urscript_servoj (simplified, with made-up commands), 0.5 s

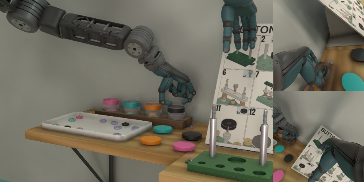R joints 13 131 -52 144 22 -17 93, 330 -415 250, 0 0 -100, 100 0 0, 96, tips 15 -12 123, 21 106 124, 4 106 125, -13 107 122. L joints 55 -2 -93 72 26 -50 48, 473 -210 59, 6 -1 -100, -72 69 -5, 18, tips 17 -23 108, 17 -69 108, 7 -43 67, -10 -41 60. Torso joints 518. Camera -616 -686 312, 86 48 -17, 49 -87 0
right: servoj([0.2315, 2.2936, -0.9015, 2.5069, 0.3805, -0.3014, 1.6314])
right: rq_move(0)
right: set_thumb([0.015, -0.012, 0.123])
right: set_index([0.021, 0.106, 0.124])
right: set_middle([0.004, 0.106, 0.125])
right: set_ring([-0.013, 0.107, 0.122])
left: servoj([0.9587, -0.0397, -1.6189, 1.2585, 0.4511, -0.8672, 0.8354])
left: rq_move(207)
left: set_thumb([0.017, -0.023, 0.108])
left: set_index([0.017, -0.069, 0.108])
left: set_middle([0.007, -0.043, 0.067])
left: set_ring([-0.010, -0.041, 0.060])
set_torso([0.518])

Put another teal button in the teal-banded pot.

right: servoj([0.2315, 2.2926, -0.9013, 2.5078, 0.3804, -0.3028, 1.6317])
left: servoj([0.9570, 0.0036, -1.6199, 1.3226, 0.4440, -0.8867, 0.8418])
left: rq_move(200)
left: set_thumb([0.017, -0.022, 0.107])
left: set_index([0.017, -0.072, 0.108])
left: set_middle([0.007, -0.043, 0.073])
left: set_ring([-0.010, -0.040, 0.065])
